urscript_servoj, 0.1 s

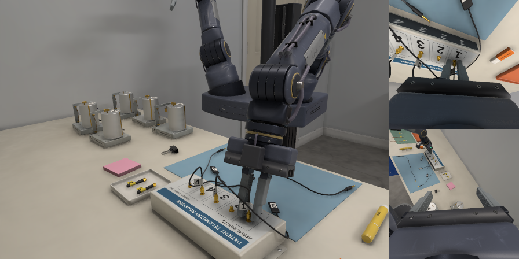R joints -20 -24 -8 107 1 52 121, 388 -204 471, 68 43 -59, 71 -58 40, 110. L joints 16 61 6 52 -29 42 4, 716 349 56, 39 3 -92, -8 100 0, 15. Torso joints 522. Camera 1085 553 346, -72 -62 -32, -65 76 -4
servoj([-0.3457, -0.4158, -0.1333, 1.8638, 0.0117, 0.9029, 2.1125]) # right
rq_move(0) # right
servoj([0.2778, 1.0717, 0.1047, 0.9008, -0.5030, 0.7325, 0.0627]) # left
rq_move(221) # left
set_torso([0.522])

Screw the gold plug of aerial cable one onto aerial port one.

servoj([0.1074, 1.1135, -0.1469, 0.8627, -0.4942, 0.7763, 0.6378]) # left
